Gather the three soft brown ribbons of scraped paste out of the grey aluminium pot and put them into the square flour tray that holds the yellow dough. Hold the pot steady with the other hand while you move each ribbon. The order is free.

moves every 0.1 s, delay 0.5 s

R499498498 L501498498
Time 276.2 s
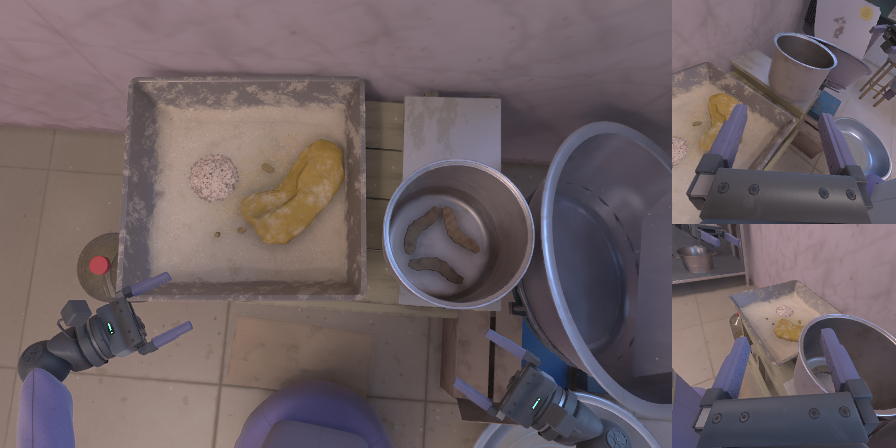C582 R545680232419515556553479582068e556644164 L445687252588517544546483413068e423644191

hold
Le500502499
L500498498e500506496
Le500508494
Re501505498 Le500509494
Re502506497 Le499510494
Re502508496 Le499511493
R500498499e502509496 Le499512493
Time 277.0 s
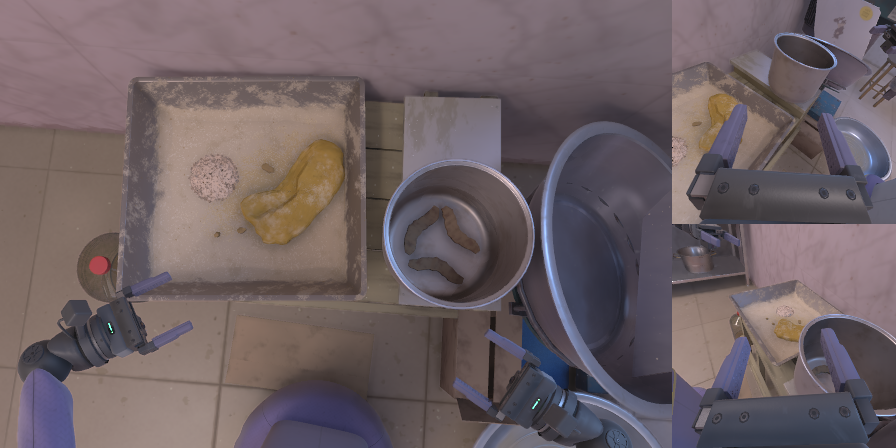C582 R544680232419516556553479582068e556644163 L445687252588517544546483413068e423645190

Re503510496 Le499513494
Re503511495 L500498499e498514494
Re503512495 Le498515494
Re504512495 Le498515494
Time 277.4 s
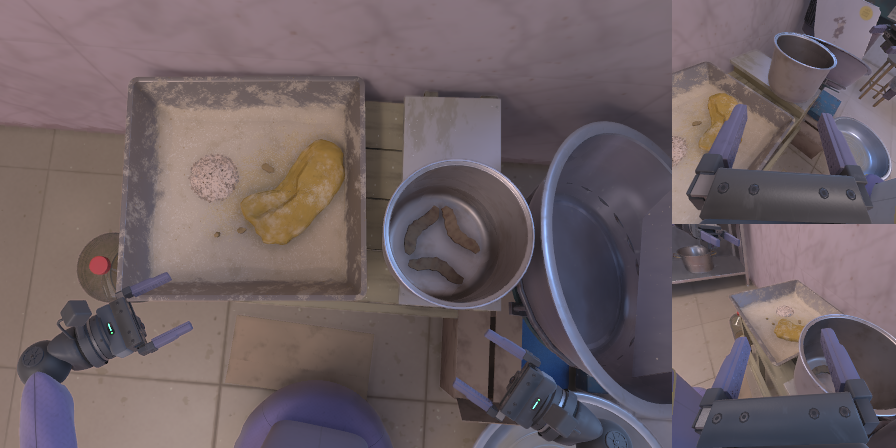C582 R544680231419516556553479582068e557648160 L445686252588517544546483413068e422651186

Re504513496 Le497515495
Re504513496 Le497516495
Re505514496 Le497517496
Re505514497 L500498499e497517496
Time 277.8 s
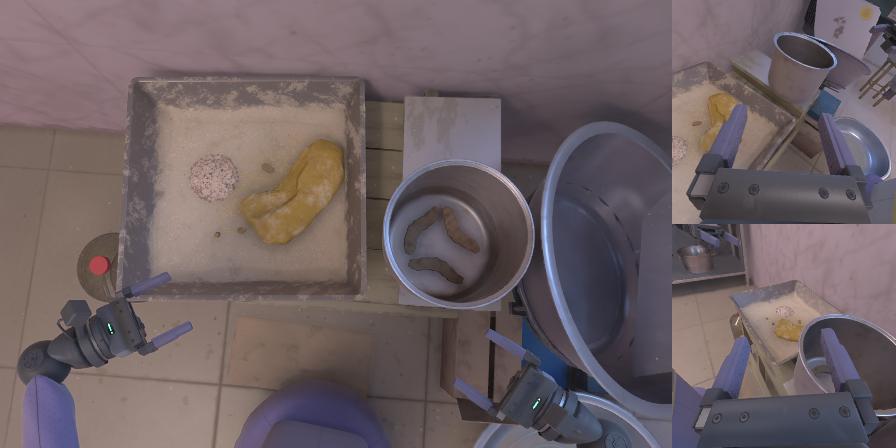C582 R545679232419516556553479582068e559652158 L445686252588517544546483413068e421656183

Re505515497 Le496517497
Re506515497 Le496518498
Re506515498 Le496519498
Re506516499 Le496518499
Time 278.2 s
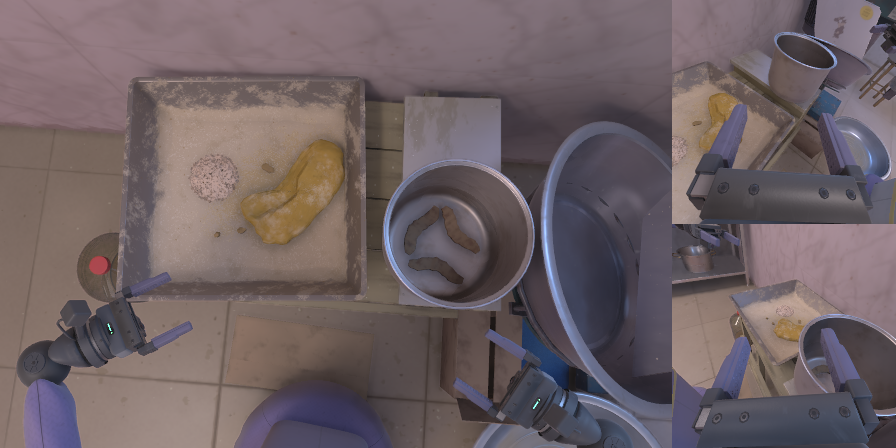C582 R545679232419516556553479582068e561658155 L445686252588517544546483413068e420663179

Re506516499 Le496518500
Re507515500 Le495518500
Re507515500 Le495518501
Re506515501 Le495518502
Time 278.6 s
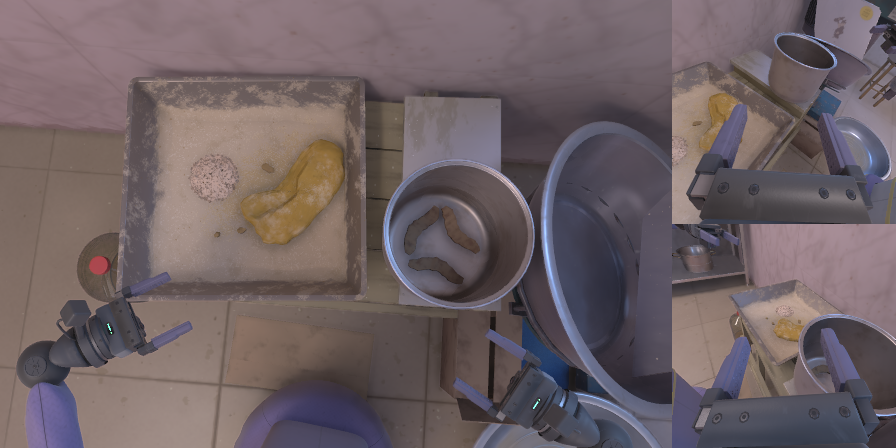C582 R545679232419516556553479582068e563665152 L445686252588517544546483413068e418671177

Re506515501 Le495517502
R499498498e506515502 Le495517503
Re506514502 Le495517504
R500499499e507514503 Le495516504
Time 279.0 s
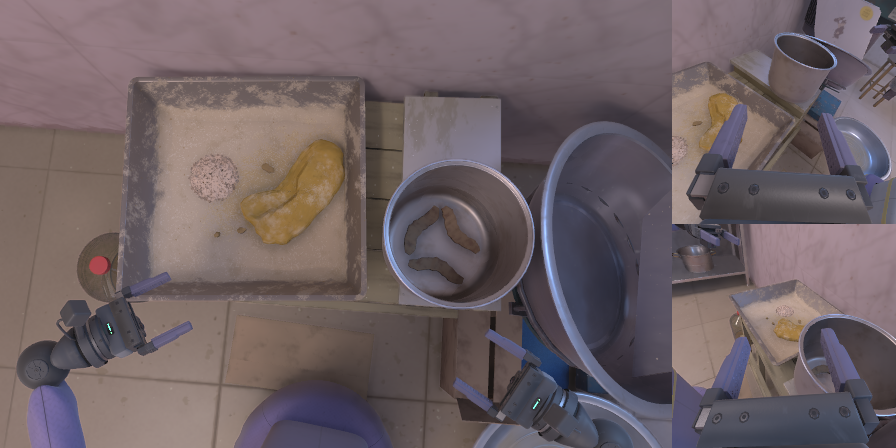C582 R545679232419516556553479582068e567672151 L445686252588517544546483413068e415679176

Re506514504 Le495516505
Re506514504 Le495516505
Re506513504 L500499498e495515506
Re506513504 L500499498e495515506
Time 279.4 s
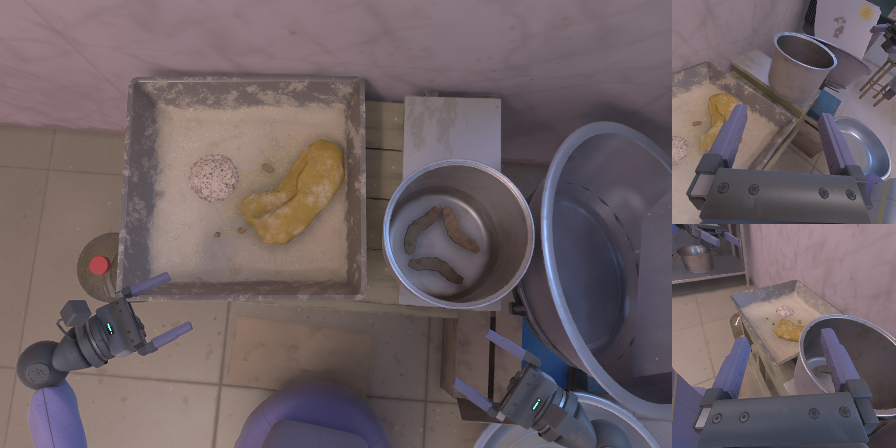C582 R544679231419516556553479582068e570678150 L445686252588517544546483413068e413687176

Re506513505 Le495514507
Re506512505 Le495514507
Re506512505 Le495513508
Re506512506 Le495513508
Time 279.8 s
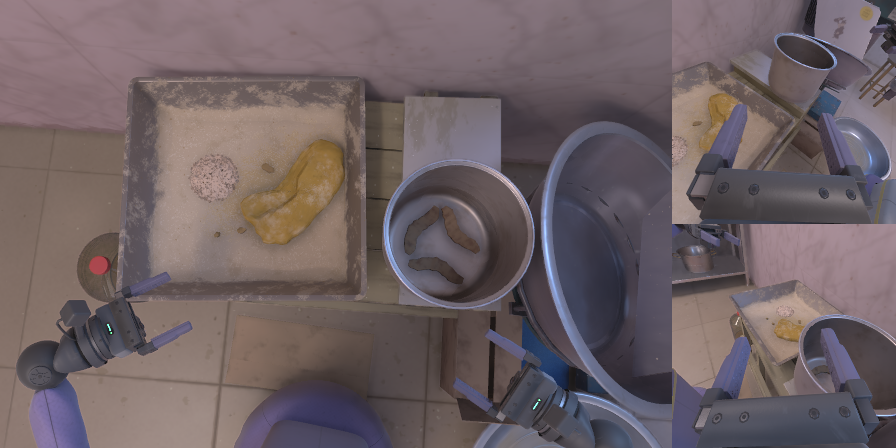C582 R545679232419516556553479582068e573684151 L445686252588517544546483413068e410694177

Re506512506 Le494513508
Re506512506 Le494513508
Re506512507 Le494513509
Re506512507 Le494513510
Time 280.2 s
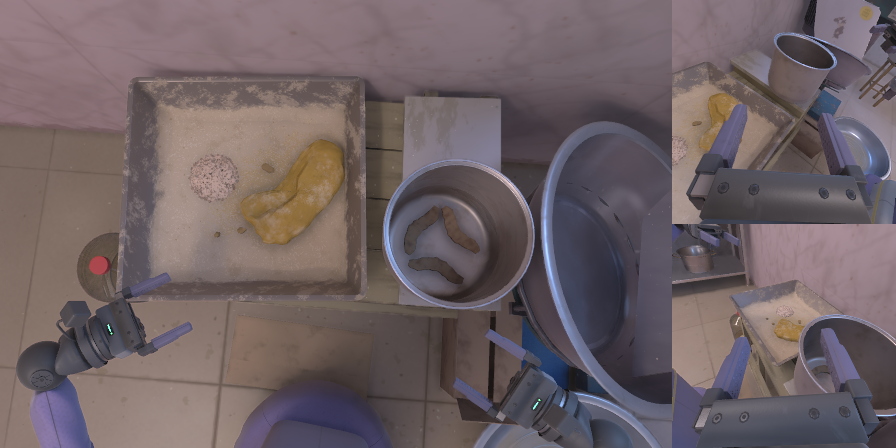C582 R545679232419516557553479582068e576691152 L445686252588517544546483413068e407702180

Re506512507 Le494512510
Re505512508 Le494511510
Re505511508 L500500499e495511510
R499500498e505510507 Le495510510
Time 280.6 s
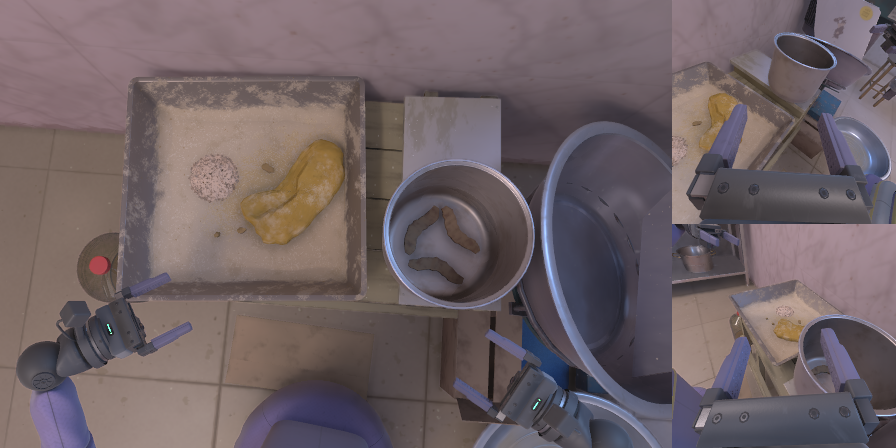C582 R545679232419516557553479582068e579694153 L445686252588517544546483413068e405706182

Re505510507 Le494509509
Re505510508 Le494509509
R500500499e504509508 Le496508509
Re503507507 Le496506507
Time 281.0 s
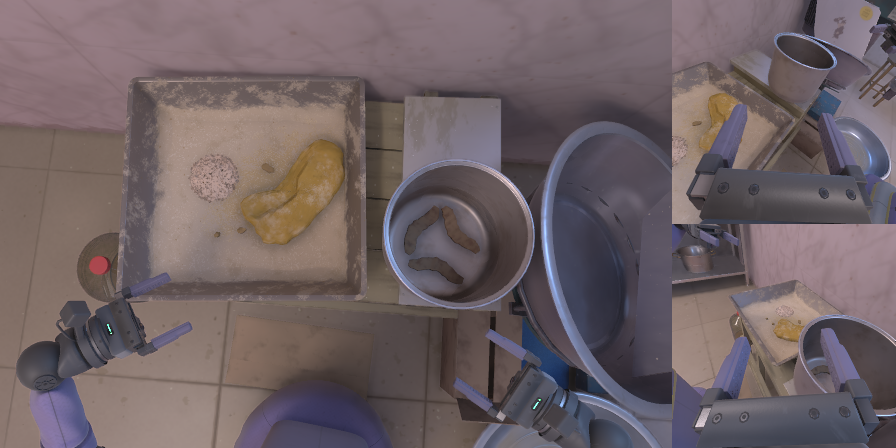C582 R545679232419516557553479582068e581699156 L445686252588517544546483413068e402712186

Re503506506 Le496505506
Re502506506 Le497505506
Re502506506 L500500499e497504506
Re502506505 Le497504505
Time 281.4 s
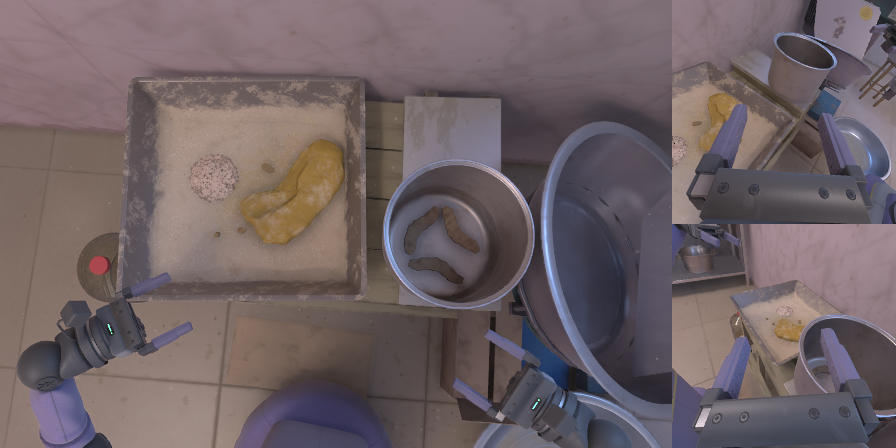C582 R544679231419516557553479582068e584704158 L445686252588517544546483413068e400716190

hold
Re501505505 Le498502503
R500501498
Re501505504 L500501499e498502503
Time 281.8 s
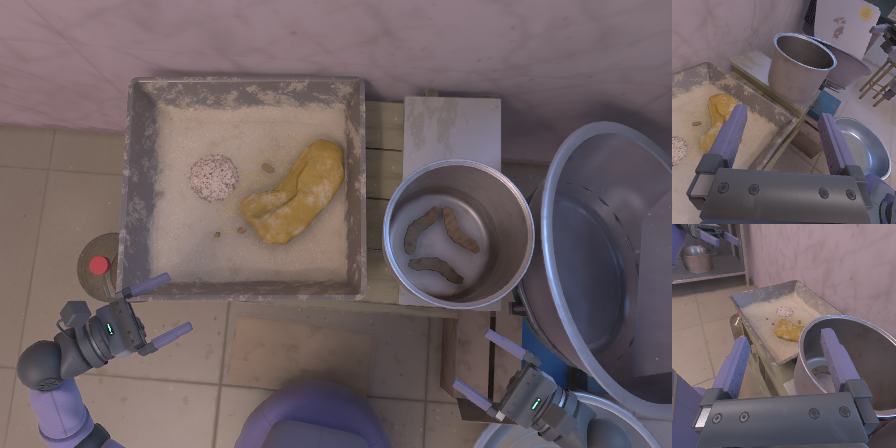C582 R544679232419516557553479582068e585706160 L445686252588517544546483413068e398718192

Le499502503
hold
L500500499
hold
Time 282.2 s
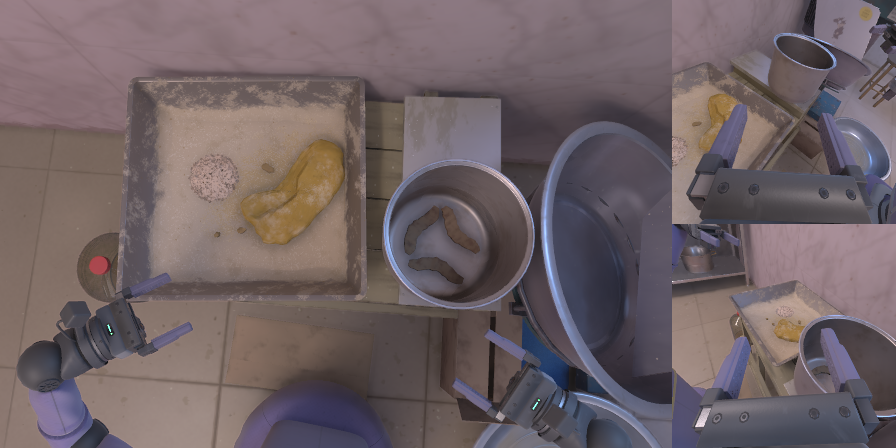C582 R544679231419516556553479582068e586708162 L445686252588517544546483413068e397720194

hold
hold
R500500499500500501500
R498496500500499504500
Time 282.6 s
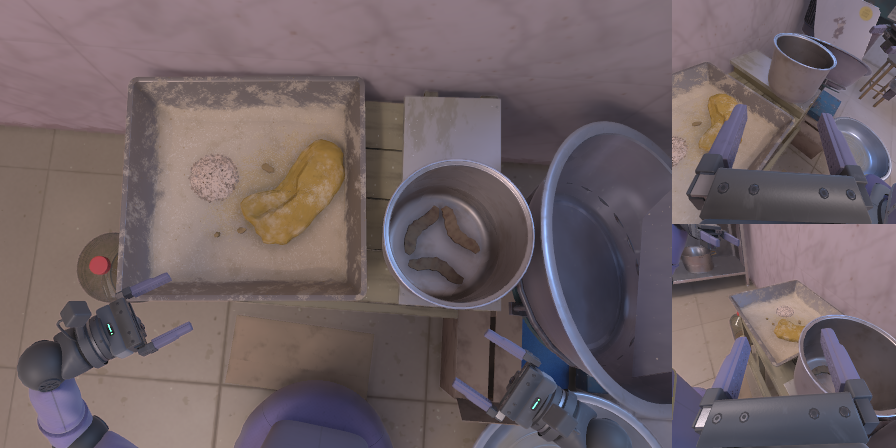C582 R544679231419516556553479582068e587709162 L445686252588517544546484413068e397720195

R494488500500498510500
R489479501499497518500e499503510
R486470503497495525500e499502512
R486461505495493532500e497502518
R488454507491491539500e495502523
R490451511486488544500e494501526
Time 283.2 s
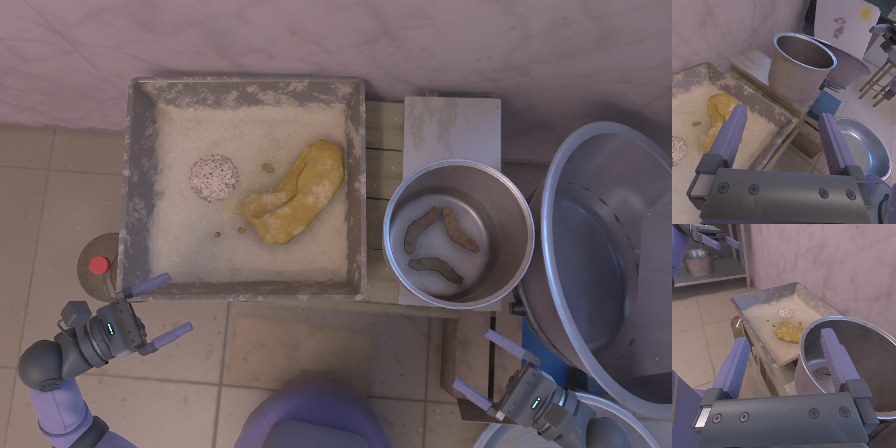C582 R544678232418513556553480582068e586709163 L445686252588517544546483413068e397721195

R492452517480486546500e492497530
R492457525473484546500e490493533
R488466534466483546500e488488534
R480480544459484542500
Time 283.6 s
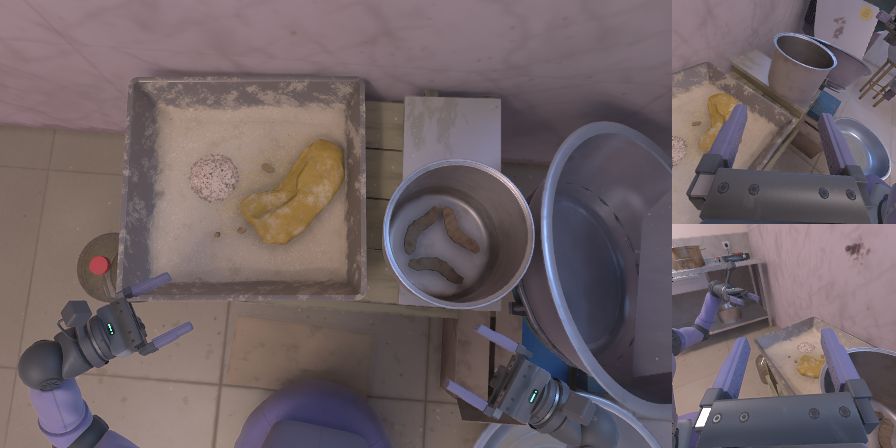C582 R538666234415485550550503587068e586710168 L445686252588517544546483413068e396721195

R470498549453486536500
R461517550447489530500e483472529
R456537545444495522500e481469526
R458555535443502513500e480463520
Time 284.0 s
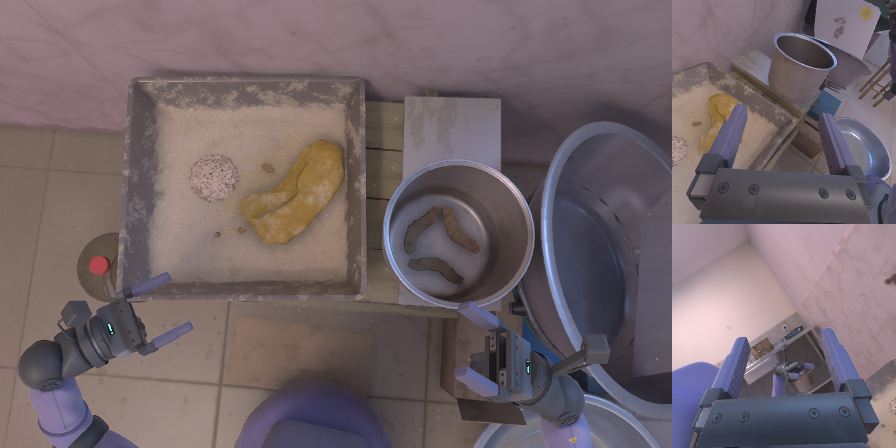C582 R534645242430444544512552584068e583708180 L445686252588517544546483413068e397721195

R470568523444510504500e481460514
R491576510446518496500e482464508 Le500498501
R512577497450522490500e485469503
R525569484455522486500e489476500
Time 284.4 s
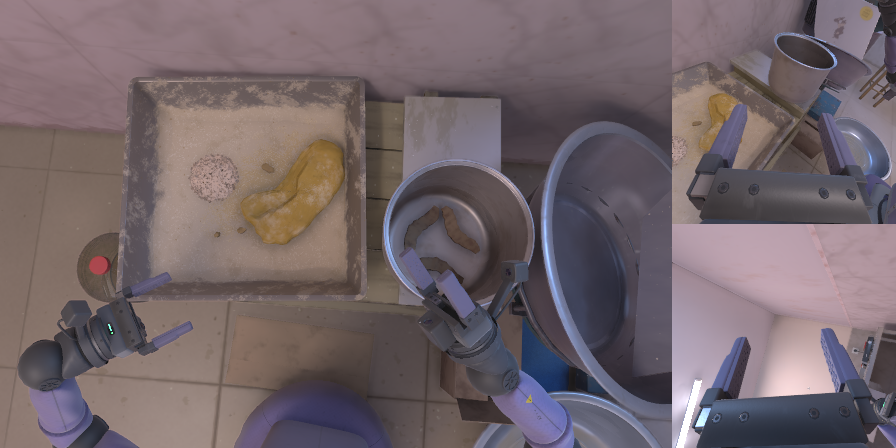C582 R522643263450450571457585530068e577697194 L445686252588517544546483413068e397721195

R531557473460520485500e490480499
R531544467464517486500e491482498
R528532466469515487500e492486499
R524521469475512489500e492489500
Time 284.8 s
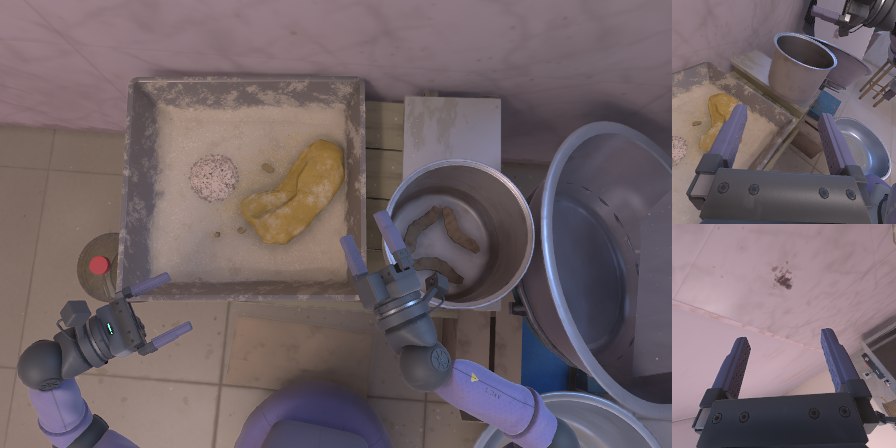C582 R509672275466517593446577466068e569682200 L445686252588517544546483413068e397721195

R518513474481509492500e494493500
R512507481487506494500e495496501
R506503490493503497500e497499502
hold
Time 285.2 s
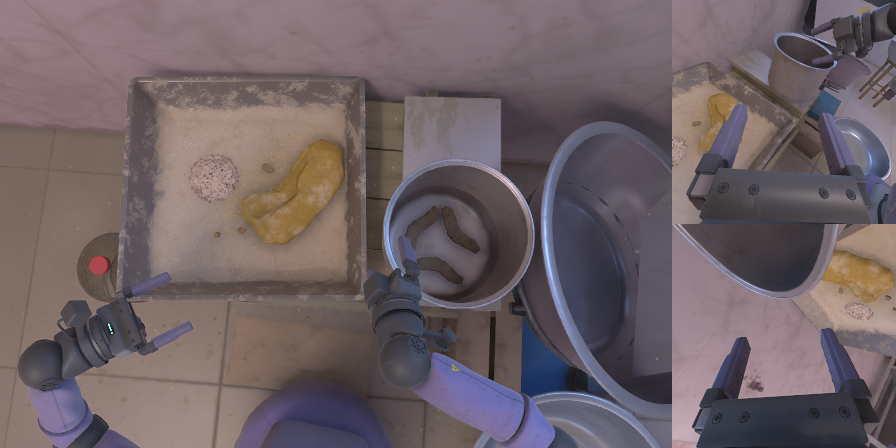C582 R521698265501572569445558440068e565672199 L445686252588517544546483413068e397721195

hold
hold
hold
hold
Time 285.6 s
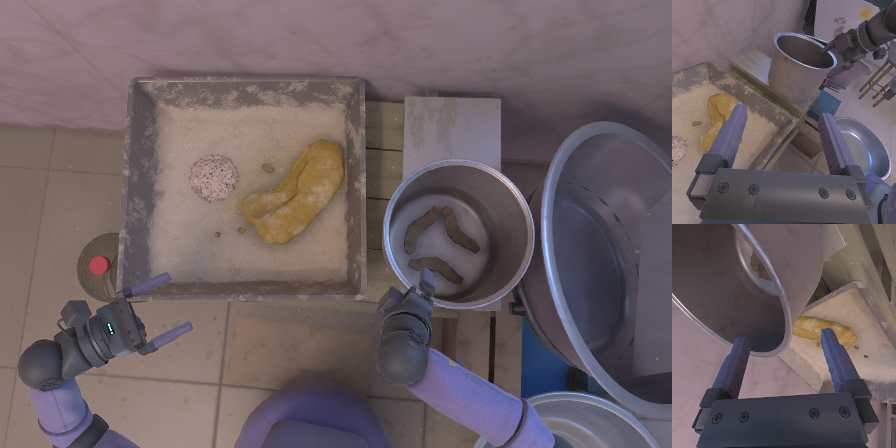C582 R529705254521588543442547433068e563668198 L445686252588517544546483413068e397721195

R501499498
hold
R501499498
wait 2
R502506502500500500468
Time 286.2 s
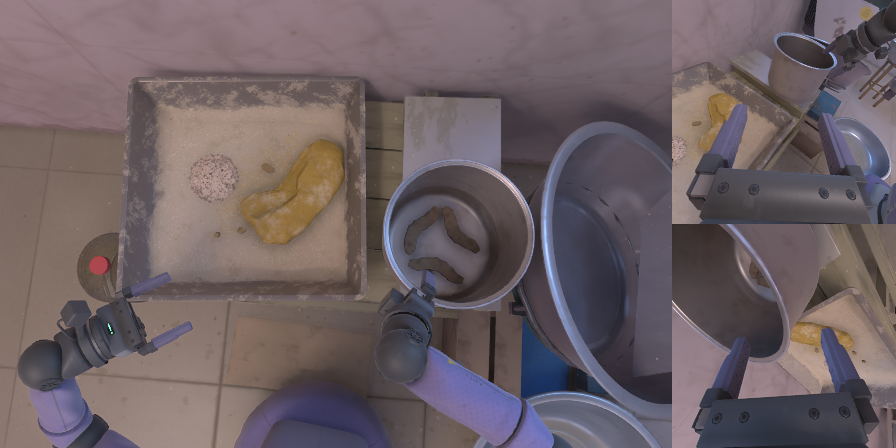C582 R530705253521589541442545432068e563668198 L445686252588517544546483413068e397721195

R504514506
R505518508
R505519508
R504516507501499500500
R503512505
